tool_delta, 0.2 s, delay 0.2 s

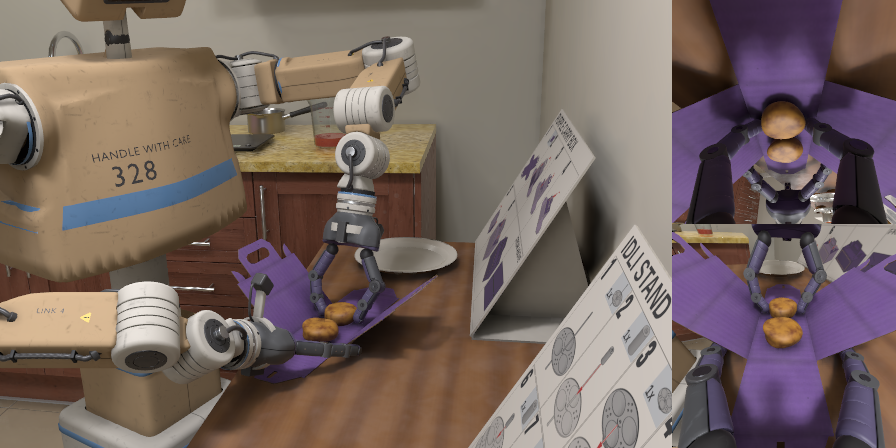R -59 447 899, 48 37 79, 86 0 -52, 126, tips 0 -75 146, 0 74 147. L -9 443 985, -18 94 -29, 86 0 -51, 46, tips 0 31 146, 0 -31 146. Base. Camera 1323, -1 30 95, 100 4 0

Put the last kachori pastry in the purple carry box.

R500500500500500500500t500500499i500500500 L502500496500498500511t500508500i500492500 B500500500
